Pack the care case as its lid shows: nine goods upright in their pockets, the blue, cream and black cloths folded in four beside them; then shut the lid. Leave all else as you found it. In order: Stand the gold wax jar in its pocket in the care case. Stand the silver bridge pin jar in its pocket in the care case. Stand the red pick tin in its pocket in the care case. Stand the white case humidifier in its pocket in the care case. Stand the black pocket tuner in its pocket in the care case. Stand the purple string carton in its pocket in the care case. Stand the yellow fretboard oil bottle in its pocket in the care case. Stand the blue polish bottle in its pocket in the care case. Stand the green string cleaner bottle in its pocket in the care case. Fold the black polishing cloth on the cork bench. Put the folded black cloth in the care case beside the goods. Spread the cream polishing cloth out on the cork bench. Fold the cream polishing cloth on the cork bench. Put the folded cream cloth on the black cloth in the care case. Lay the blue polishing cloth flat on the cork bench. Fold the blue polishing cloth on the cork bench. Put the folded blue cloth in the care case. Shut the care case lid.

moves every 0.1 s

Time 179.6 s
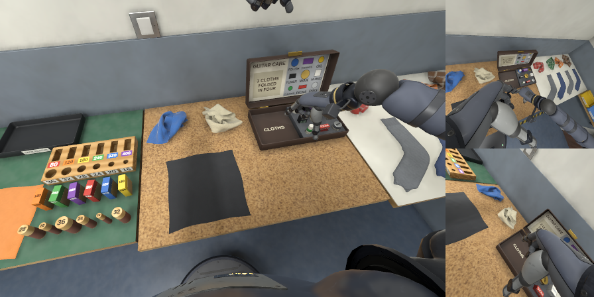C555 R562613351499600500443500582072t515488623i515605624m507543574r490540566l479539560e631562273 L531527338580548464499441419072t515512623i515395624m506456575r490460566l479461559e425517300 E492555

L509493492462487461500e471538506
L502489497457485460500e470541503
L492487503453484460500e469543500
L482488511448484461500e469543496
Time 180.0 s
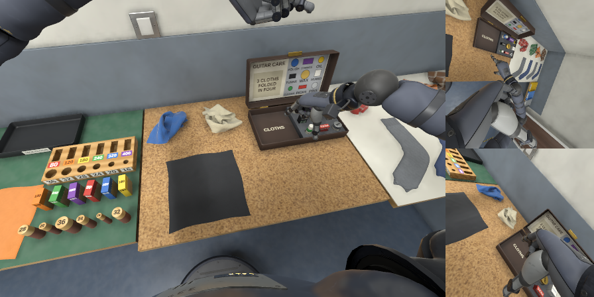C555 R562613351499600500443500582072t515488623i515605624m507543574r490540566l479539560e631562273 L531520338594474478468412466072t515512623i515395624m506456575r490460566l479461559e413533302 E492555

L473492520444484462500e471543493
L464500527441483462500
L457511532439483463500
L451525535438484464500
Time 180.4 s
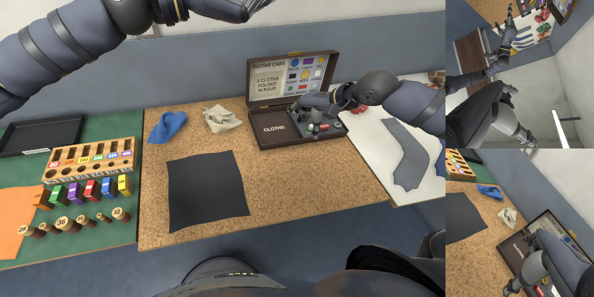C555 R562613351499600500443500582072t515488623i515605624m507543574r490540566l479539560e631562273 L514520353564437544424439523072t515512623i515395624m506456575r490460566l479461559e400551297 E492555

L447539535437484464500
L446554531437483465500
L446566523439483467500
L448576513441482468500
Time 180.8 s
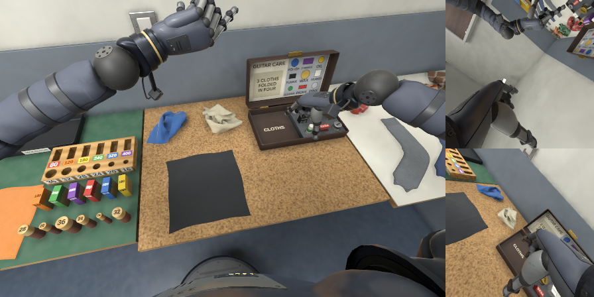C555 R562613351499600500443500582072t515488623i515605624m507543574r490540566l479539560e631562273 L490546367523484596404511525072t515512623i515395624m506456575r490460566l479461559e390567287 E492555

L451582502443481470500e480528469
L455585490445480473500e481521469
L459584478449479475500e483516470
L464581468452478478500e485515471
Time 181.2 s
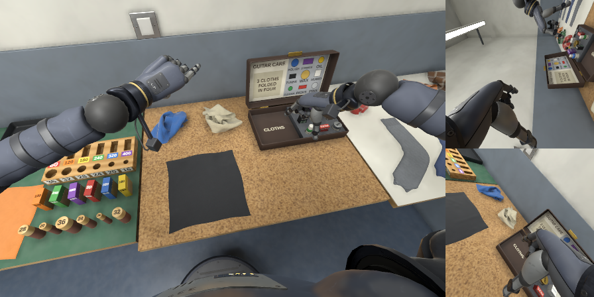C555 R562613351499600500443500582072t515488623i515605624m507543574r490540566l479539560e631562273 L470585360503554584417548471072t515512623i515395624m506456575r490460566l479461559e381577274 E492555

L468575461455478482500
L472567456459479486500
L476558452463480489500
L479549452468481491500
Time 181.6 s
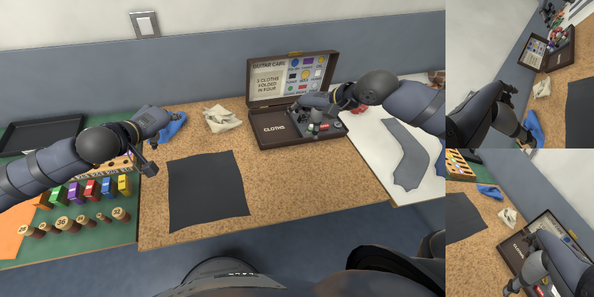C555 R562613351499600500443500582072t515488623i515605624m507543574r490540566l479539560e631562274 L459614339499592540443532425072t515512623i515395624m506456575r490460566l479461559e376582262 E492555

L482540454472483494500
L485532459476486496500
L489524465480488497500
L492517472485491498500
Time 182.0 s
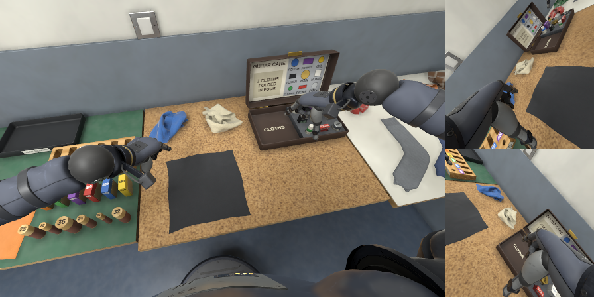C555 R562613351499600500443500582072t515488623i515605624m507543574r490540566l479539560e631562274 L453627322500600508461507408072t515512623i515395624m506456575r490460566l479461559e373583255 E492555

L494511480489494500500
L496507488494496500500
hold
L500500499499500500500
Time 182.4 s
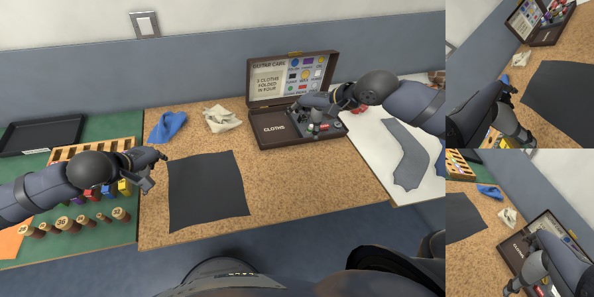C555 R562613351499600500443500582072t515488623i515605624m507543574r490540566l479539560e631562274 L451630317500600500466500406072t515512623i515395624m506456575r490460566l479461559e372583253 E492555

hold
hold
R495505495500501500500t500504501i499497501 L501503498500499500500t500498501i500501501
R489510489t501508502i500497501 L502506495500497500500t500494502i500506502m500500499
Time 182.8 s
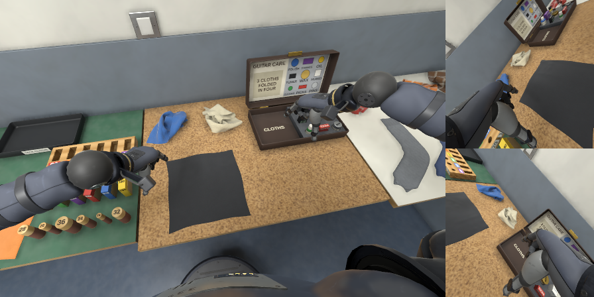C555 R560615349499600500443500582069t515490624i515604624m507543574r490540566l479539560e631562273 L451630316500600500467500406070t515511623i515396624m506456574r490460566l479461559e373583253 E492555

R482517481500502500500t500514503i500491503m500500498r500500498l500500498 L503510492500496500500t500497501i500503501m500501500
R477522477500503500500t500506500i500495501m499500500r500500501l500501500 L504512490501495500500t500495501i500507502
R475525475500504500500t500503499i500496500r500500501l500500501 L504514489500495500500t500486503i500516503m500500498r500500498l500500498
R475525475500504500500t500500499i500498499m500500501l500500501 L504514488500495500500t500496500i500503500m500499500r500501500l500501500
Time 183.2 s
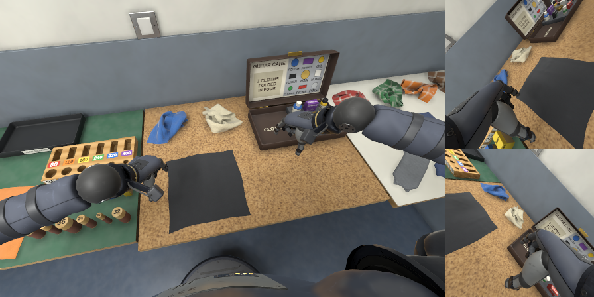C555 R551624340499600500447500585056t515499624i515597626m506543574r490540566l479539560e631566274 L453635312500600500474500404053t515501626i515409628m506457573r490460565l479461558e374587251 E492555

R475524475500503500500t500503500i500497500 L504514489500494500500t500499499l500500501
R475524474500503500500t500506500i500495500 L504514489500494500500t500499498i500498498m500500501r500500501
R475525474500503500500t500505500i500495500 L505514489500494500500t499500500i500501500
R475525475500503500500t500504500i500492500 L505514488500495500500t500488501i500513501m500500497r500499498l501500498
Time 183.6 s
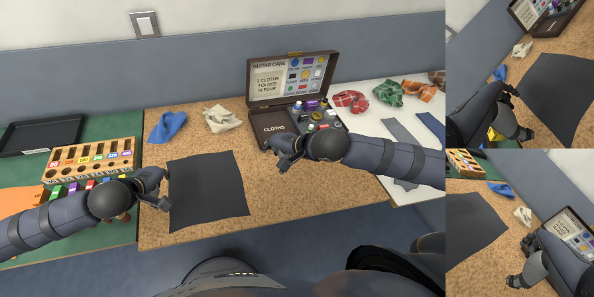C555 R540635329499600500451500587048t515504624i515591625m506543574r490540566l479539560e627574276 L455642307500600500482500402054t515500625i515407626m506456574r490460566l478461560e376592249 E492555

R475525475500503499500t500504500i500496500 L504514488500495500500t500496500i500504500m500501500r500499500l501500500
R475524475500503499500t500504500i500495500 L504514489500494501500t500492499i500507499m500500501r500500501
R476524475500504500500t500504500i500496500 L504512491500494501500t500494499i500504499r500500501l500500501
R477523477500503500500t500504500i500496500 L503511492500495500500t500496500i500503500m500499500l500500499
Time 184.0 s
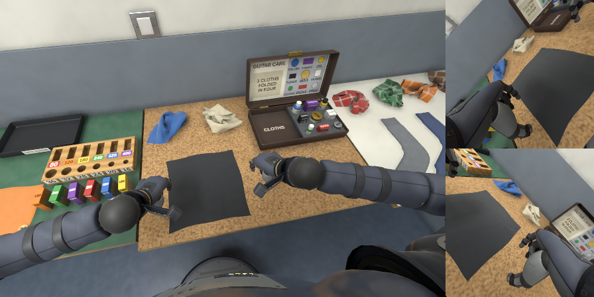C555 R530645319500600500456500590040t515509624i515585626m506543574r490540566l479539560e621587278 L457647303500600500490500400039t515490625i515417626m506456574r490460566l479461560e379597247 E492555

R482519481500503500500t500504500i500495500 L503511491500495500500t500499500i500502500l500501500
R487515486t500504500i500496500 L502512491500496500500t500497500i500504500l500501500
R490514487t500504500i500495500 L503513490i500503500m500501501l500500501
R491516486i500495500 L503514490t500497500i500504500
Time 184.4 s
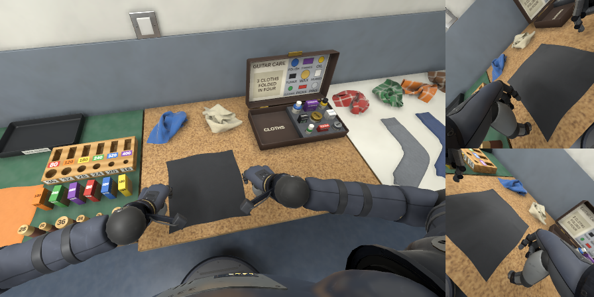C555 R524652312500600500458500591033t515513624i515579626m506543574r490540566l479539560e615596277 L458652299500600500495500400034t515487625i515420626m506456574r490460566l479461560e381600244 E492555

R492517486t500503500e492511497 L503515489t500496500i500505500
R493518486t500504500i500495500 L503516488t500496500i500505500
R493518487t500504500 L503518488t500496500i500505500
R494518487t500504500i500497500 L503518488t500496500i500504500
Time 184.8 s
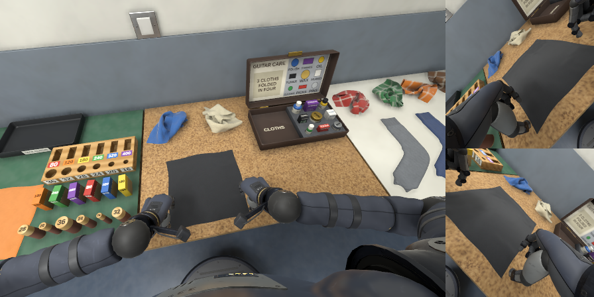C555 R521659307500600500458500591026t515517624i515574626m506543574r490540566l479539560e612601275 L459660294500600500494500400027t515483625i515426626m506457575r490460566l479461560e382603240 E492555

R495514489t500504500 L502514490t500496500
R497510492t500504499i500495499r500500499 L502510492i500504499m500500499l500500499e501501497
R498505496t500502500i500499500 L501505496t500492499i500509498m500500498r500500498l500500498
R499502499t500504499i500495499 Lt500498500i499500500m500499500r500501500l500500499
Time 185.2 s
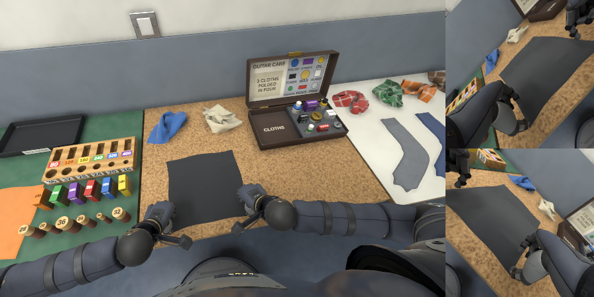C555 R520663304500600500458500591021t515521624i515571625m506543574r490540566l479539560e611604273 L460663291500600500494500400017t515477624i515433625m506457573r490460565l479461559e382604238 E492555

Rt499500500i500502500 Lr500500501
L500500500i500495501m500500501r500500501l500500501
R500500500r500500501 L500501500
R501505500 L500505500t500501500
